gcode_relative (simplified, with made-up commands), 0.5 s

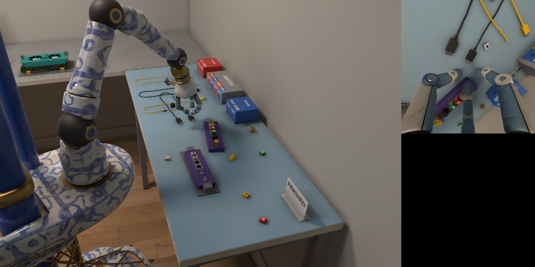R 559 78 73, 30 4 -95, 92 -27 28, 26, tips 0 -21 147, 18 10 147, -19 11 146. Base. Camera -258 -909 806, 55 63 -55, 76 -66 1

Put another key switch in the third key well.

G91 G1 X47.2 Y63.4 Z-13.2 A-1.5 B15.2 C-23.0 S26.2
